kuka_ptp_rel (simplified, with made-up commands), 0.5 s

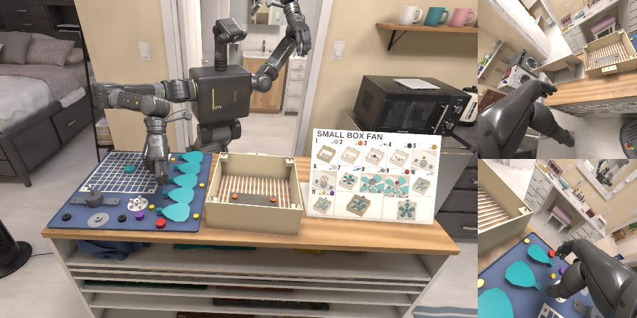R joints 120 68 -107 103 72 -71 53, 521 -386 130, 0 0 -100, 96 -27 0, 66, tips 15 7 124, 23 87 125, 6 88 125, -10 40 66, -21 39 60. L joints 17 135 46 104 133 -92 42, 259 236 443, 0 0 -100, -100 0 0, 96, tips 15 12 123, 21 -106 124, 4 -106 125, -13 -107 122, -28 -104 102. Torso joints 271. Base. Camera 1235 -446 640, -76 35 -55, 40 92 3

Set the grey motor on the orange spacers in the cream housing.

R: PTP_REL {A1 -2.17, A2 15.74, A3 2.82, A4 -4.19, A5 -0.03, A6 2.51, A7 -15.44}
